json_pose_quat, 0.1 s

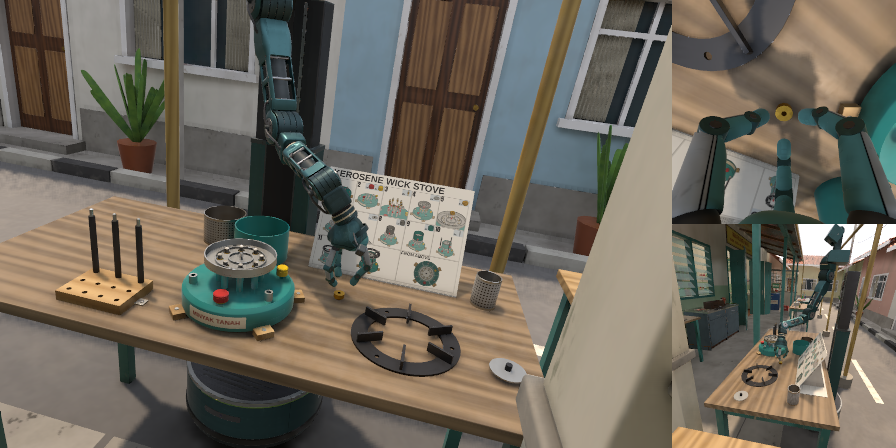R 336 372 64, -1 -1 -100, 10 -99 0, 40, tips 0 -29 152, 25 14 152, -25 14 153. Base. Camera 1309 621 595, -89 -26 -36, -32 94 12
{"arm": {"position": [0.336, 0.372, 0.064], "rotation": [0.002, 0.999, 0.051, -0.003], "gripper": 0.040, "thumb": [0.000, -0.029, 0.152], "index": [0.025, 0.014, 0.152], "middle": [-0.025, 0.014, 0.153]}, "base": [0.000, 0.000, 0.000]}

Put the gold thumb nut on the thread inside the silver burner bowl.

{"arm": {"position": [0.336, 0.373, 0.059], "rotation": [-0.002, 0.999, 0.046, -0.004], "gripper": 0.041, "thumb": [0.000, -0.028, 0.152], "index": [0.025, 0.015, 0.153]}}
